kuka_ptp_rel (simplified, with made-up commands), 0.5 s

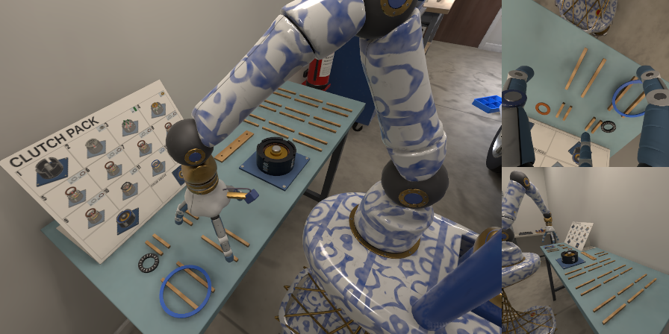R joints -12 23 33 111 -20 55 -33, 380 240 99, 0 -9 -100, 3 100 -9, 142, tips 0 -88 143, 76 43 143, -76 44 144. Torso joints 521. Base. Camera 117 472 604, 42 -59 -69, -82 -58 0

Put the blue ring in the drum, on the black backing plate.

PTP_REL {A1 -13.38, A2 10.92, A3 -2.32, A4 -10.10, A5 -4.48, A6 1.51, A7 14.14}
SET_base({forward 0.0, left -0.3, turn_left -0.01})
